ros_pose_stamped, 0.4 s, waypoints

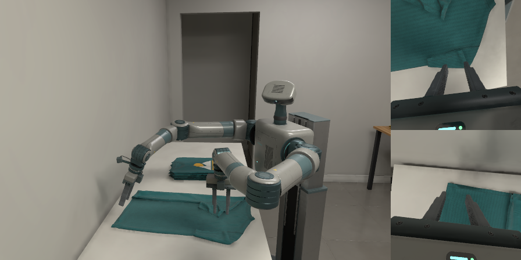R 832 -95 133, 35 -14 -93, -42 -91 -3, 53. L 426 141 134, 0 0 -100, -89 46 0, 44. Base. Camera 864 1174 819, -29 -92 -27, -95 30 -1
right_pose: {position: {x: 0.8324, y: -0.0953, z: 0.1334}, orientation: {x: 0.957, y: -0.216, z: 0.190, w: 0.028}}
right_gripper: {position: 0.0526}
left_pose: {position: {x: 0.4256, y: 0.1411, z: 0.1341}, orientation: {x: -0.518, y: 0.855, z: 0.000, w: 0.002}}
left_gripper: {position: 0.0435}
base: {forward: 0.0000, left: 0.0000, turn_left: 0.000}

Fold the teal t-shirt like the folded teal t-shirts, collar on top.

right_pose: {position: {x: 0.8620, y: -0.0724, z: 0.0521}, orientation: {x: 0.959, y: -0.217, z: 0.179, w: 0.040}}
left_pose: {position: {x: 0.4055, y: 0.1404, z: 0.0551}, orientation: {x: -0.603, y: 0.798, z: 0.001, w: -0.001}}
base: {forward: 0.0002, left: 0.0004, turn_left: 0.001}
